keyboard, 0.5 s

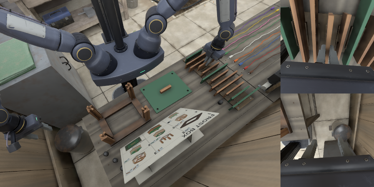R -493 576 123, 0 100 0, -84 0 -54, 56. L 366 705 574, -11 99 -7, 54 0 -84, 8. Base. Camera 777, -8 88 46, 100 9 0

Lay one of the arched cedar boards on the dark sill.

L> a55 r77 s30 e16 x8
